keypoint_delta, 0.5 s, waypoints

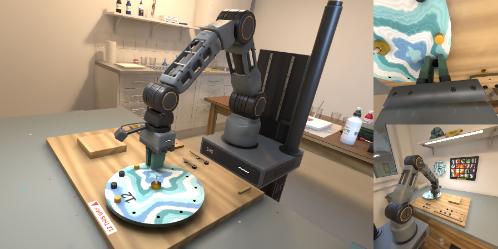R -49 333 592, 0 100 0, -65 0 76, 14. Base. Camera 393, 4 33 94, 99 -12 0

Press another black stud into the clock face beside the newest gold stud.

R500499501491500509509501488 B500500500
